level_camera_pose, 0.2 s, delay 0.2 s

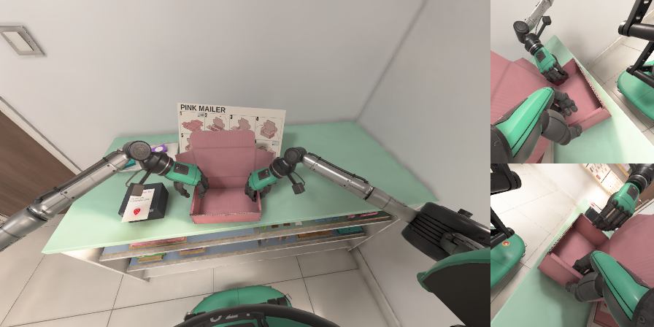R 54 534 324, 0 100 -1, -99 0 -10, 3, tips 14 40 124, 22 58 126, 5 58 124, -12 58 120, -28 57 109. L -169 479 301, -3 100 1, -99 -3 -10, 27, tips 15 -26 124, 23 -68 125, 4 -68 125, -12 -68 121, -28 -68 110. Base. Head -8 42. Camera 573, 1 73 68, 100 -1 0
R514633331500600499401500490003t500500500i500500500m500500500r500500500l500500500 L458620325497600501401497490027t500500500i500500500m500500500r500500500l500500500 B500500500 E500500

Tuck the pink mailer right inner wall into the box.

R514634331500600499400500490000t499532483i498485494m500490495r501494497l502498499 L469615317509599513413514453074t500524500i499476500m500476500r500477500l501476499
